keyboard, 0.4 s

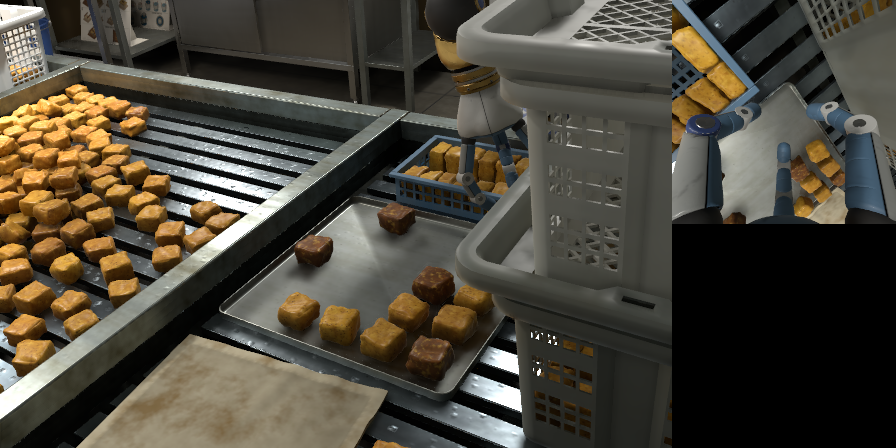R 194 495 880, 27 94 -21, -19 -16 -97, 59, tips 0 -38 147, 32 19 146, -32 19 147. Base. Camera 590, -5 51 86, 100 10 0

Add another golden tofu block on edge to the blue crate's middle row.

> a52 f13 s84 k1 e4 l1
